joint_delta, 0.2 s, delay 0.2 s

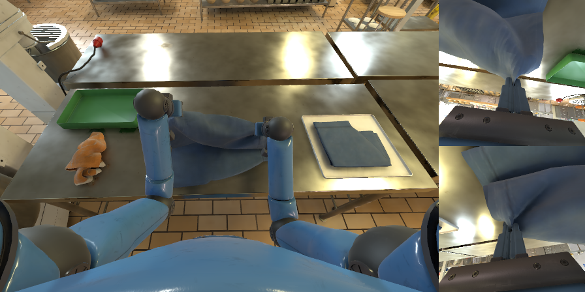R joints -6 9 122 -3 -93 4, 571 -181 145, 61 0 -79, 0 100 0, 5. L joints -8 21 131 -5 -112 4, 566 167 262, 64 -1 -76, 1 100 0, 4. Torso joints 731. Base. Head 0 57. Camera 101 0 743, 54 0 -84, 0 -100 0

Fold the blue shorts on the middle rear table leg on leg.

R496439526493594505495 L488393582488584507496 B500500500 E500500
